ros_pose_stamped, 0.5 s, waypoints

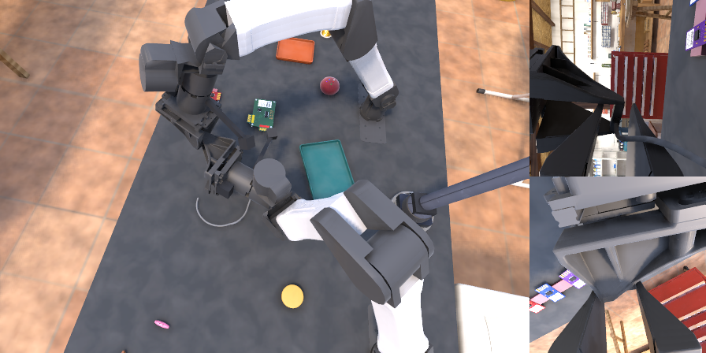R 483 -85 112, 31 5 -95, 39 91 17, 34. L 473 -90 103, 92 -40 1, 8 15 -98, 29. Camera 352 258 697, -2 -42 -91, -99 -9 6
right_pose: {position: {x: 0.4831, y: -0.0846, z: 0.1120}, orientation: {x: 0.209, y: 0.965, z: 0.056, w: 0.147}}
right_gripper: {position: 0.0343}
left_pose: {position: {x: 0.4734, y: -0.0901, z: 0.1030}, orientation: {x: -0.333, y: 0.620, z: -0.559, w: 0.439}}
left_gripper: {position: 0.0290}

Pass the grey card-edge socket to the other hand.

right_pose: {position: {x: 0.4834, y: -0.0846, z: 0.1120}, orientation: {x: 0.209, y: 0.965, z: 0.056, w: 0.147}}
right_gripper: {position: 0.0242}
left_pose: {position: {x: 0.4762, y: -0.0890, z: 0.1022}, orientation: {x: -0.333, y: 0.621, z: -0.558, w: 0.439}}
left_gripper: {position: 0.0080}
